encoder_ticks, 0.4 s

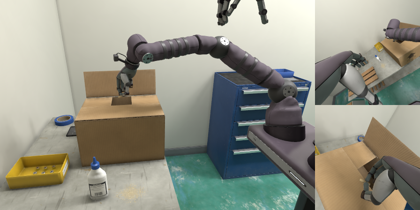R joints 12 47 30 59 -65 72 90, 785 -303 279, 8 29 -95, 44 -87 -23, 0, tips 17 31 121, 17 48 123, 7 36 68, -10 35 59, -22 34 53. L joints -52 4 10 85 -42 88 55, 414 6 610, 0 0 -100, -100 0 0, 114, tips 15 24 137, 21 -109 141, 4 -109 141, -13 -110 136, -28 -111 118. Torso joints 583. Camera 753 611 612, -13 -92 -38, -99 14 0
2181,2582,2392,2723,1311,2864,3077,0,17,31,121,17,48,123,7,36,68,-10,35,59,-22,34,53,1454,2098,2160,3010,1569,3055,2678,114,15,24,137,21,-109,141,4,-109,141,-13,-110,136,-28,-111,118,583

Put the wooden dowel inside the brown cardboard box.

2198,2651,2363,2568,1336,2899,3128,0,16,32,120,18,44,120,7,36,68,-10,36,59,-22,34,54,1454,2098,2160,3010,1569,3055,2678,114,15,24,137,21,-109,141,4,-109,141,-13,-110,136,-28,-111,118,583
